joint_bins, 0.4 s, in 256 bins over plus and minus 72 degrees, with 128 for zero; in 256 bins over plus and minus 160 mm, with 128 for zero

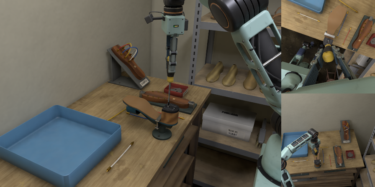R joints -34 34 -83 88 33 89 95, 456 -171 319, -1 0 -100, 58 -82 -1, 30. Torso joints 360. Base. Camera 127 677 657, 42 -79 -45, -88 -47 0

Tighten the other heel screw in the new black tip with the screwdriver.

135 114 150 128 112 120 49 39 128 128 128 128
